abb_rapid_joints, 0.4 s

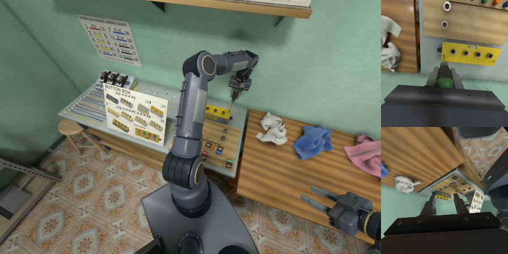R joints 25 24 31 113 18 45 80, 407 -78 1033, 0 70 -71, -100 0 0, 45. L joints 37 44 27 60 -40 76 -147, 549 466 987, 0 2 -100, -66 75 2, 29. Torso joints 554. Base. Head 60 55. Camera 8 62 1556, 29 49 -82, 86 -50 0
T_ROB_R: MoveAbsJ [25.4,24.4,30.7,113.5,17.8,45.2,80.2], vmax, fine, tool0;
T_ROB_R: g_MoveTo 45.3;
T_ROB_L: MoveAbsJ [36.6,44.0,27.5,60.2,-40.5,76.0,-146.7], vmax, fine, tool0;
T_ROB_L: g_MoveTo 28.8;
Set_torso [553.7];
Set_base [0.0,0.0,0.0];
Set_head [59.7,55.2];

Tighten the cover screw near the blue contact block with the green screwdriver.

T_ROB_R: MoveAbsJ [25.4,24.3,30.8,113.5,17.9,45.2,80.2], vmax, fine, tool0;
T_ROB_L: MoveAbsJ [35.3,43.2,25.3,60.3,-39.1,75.9,-135.8], vmax, fine, tool0;
T_ROB_L: g_MoveTo 0.0;
Set_base [-0.1,0.0,0.0];
